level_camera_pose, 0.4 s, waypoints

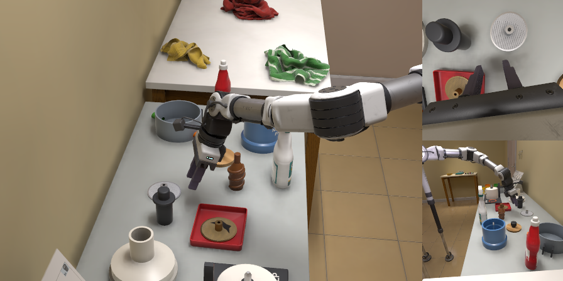R -37 914 1228, -35 94 -5, -11 1 99, 39. Base. Camera 989, 1 54 84, 100 -1 0
R491729557465594495489501599039 B500500500

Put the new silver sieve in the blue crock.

R474731566464593492480501598039
